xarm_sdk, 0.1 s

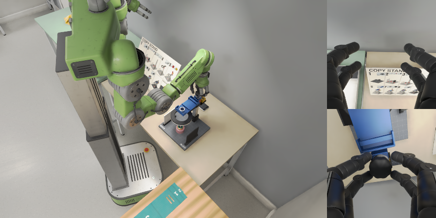R 468 -5 273, 1 1 -100, -27 96 0, 30, tips 19 -23 147, 18 23 147, -18 23 147, -18 -23 147. L 287 573 485, 66 31 -69, 42 -91 0, 71, tips 18 43 147, 18 -43 146, -18 -44 147, -18 43 146. Base. Camera 58 -767 1203, 16 60 -79, 97 -26 0
right.set_servo_cartesian([468.3, -4.8, 273.2, 179.9, 0.6, -164.2])
right.set_gripper_position(202)
right.move_thumb(18.7, -22.7, 146.7)
right.move_index(18.4, 23.3, 146.7)
right.move_middle(-18.4, 23.2, 146.9)
right.move_ring(-18.4, -23.1, 146.8)
left.set_servo_cartesian([286.8, 573.2, 485.1, -179.8, -46.6, 25.0])
left.set_gripper_position(477)
left.move_thumb(18.4, 43.4, 146.6)
left.move_index(18.4, -43.4, 146.5)
left.move_middle(-18.4, -43.5, 146.6)
left.move_ring(-18.4, 43.4, 146.2)
base.move(0.0, 0.0, 0.0)

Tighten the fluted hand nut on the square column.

right.set_servo_cartesian([468.5, -4.8, 273.2, 179.9, 0.6, -164.3])
right.set_gripper_position(128)
right.move_thumb(18.7, -18.4, 146.7)
right.move_index(18.4, 18.3, 146.7)
right.move_middle(-18.4, 17.7, 146.9)
right.move_ring(-18.4, -17.7, 146.9)
left.set_servo_cartesian([286.8, 573.3, 485.1, -179.8, -46.7, 24.9])
left.set_gripper_position(482)
left.move_thumb(18.4, 43.9, 146.5)
left.move_index(18.4, -43.7, 146.5)
left.move_middle(-18.4, -44.0, 146.6)
left.move_ring(-18.4, 43.7, 146.2)
base.move(0.1, 0.1, 0.0)
